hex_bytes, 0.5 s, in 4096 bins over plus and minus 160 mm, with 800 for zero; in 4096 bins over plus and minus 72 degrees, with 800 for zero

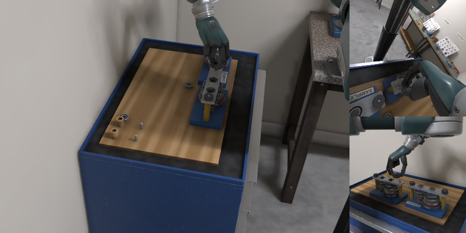R 149 686 1131, 0 100 0, 50 0 -87, 19, tips 15 31 124, 24 64 125, 6 65 125, -10 43 56, -22 41 51. Base. Camera 831, 2 62 78, 100 -3 0

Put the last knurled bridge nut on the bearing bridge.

87C79483C800800800F53800800800800800800800800800800800800800800800800800800
